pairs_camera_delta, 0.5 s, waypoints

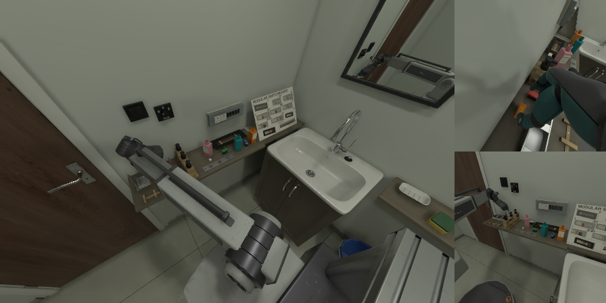R -418 30 886, -30 49 82, 79 -36 50, 35, tips 15 11 122, 15 84 123, 6 37 87, -8 31 78, -18 32 70. Base. Camera 770, 0 -69 -72

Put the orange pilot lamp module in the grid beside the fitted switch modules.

position x=-5 y=+40 z=+38 rotation rx=+0.0 ry=+2.5 rz=-3.0 grip=+1 thumb thumb_x=+0 thumb_y=+0 thumb_z=+0 index index_x=+0 index_y=+0 index_z=+0 middle middle_x=+0 middle_y=+0 middle_z=-1 ring ring_x=+0 ring_y=+0 ring_z=-1 little little_x=+0 little_y=+0 little_z=+0 | base forward=+0 left=+0 turn_left=+0.0
